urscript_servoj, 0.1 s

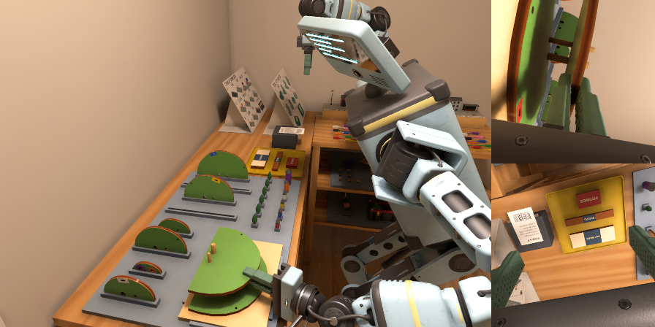R joints 26 142 42 105 149 -98 42, 352 -251 395, 0 0 -100, 0 100 0, 110. L joints 133 119 -131 116 31 27 -55, 416 496 75, 94 -34 -3, 3 -1 100, 7. Torso joints 353. Base. Camera 288 1016 635, 21 -86 -46, -97 -23 -2
servoj([0.4560, 2.4772, 0.7293, 1.8296, 2.5982, -1.7069, 0.7362]) # right
rq_move(0) # right
servoj([2.3281, 2.0688, -2.2839, 2.0163, 0.5410, 0.4739, -0.9521]) # left
rq_move(239) # left
set_torso([0.353])
set_base([0.000, 0.000, 0.0000])

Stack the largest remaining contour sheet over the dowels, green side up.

servoj([2.3342, 2.0712, -2.2873, 2.0160, 0.5402, 0.4768, -0.9590]) # left
rq_move(146) # left
